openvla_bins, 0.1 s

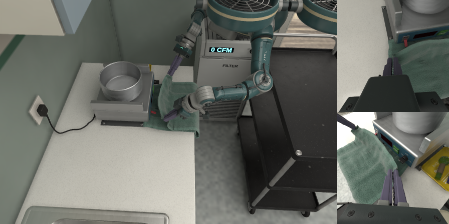R 12 -191 1171, -48 86 16, -70 -49 52, 2. L -6 24 1001, -59 36 73, 18 -82 55, 3. Camera 1796, 0 -62 -79

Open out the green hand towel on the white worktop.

137 120 119 126 116 118 17 139 121 119 128 125 133 18
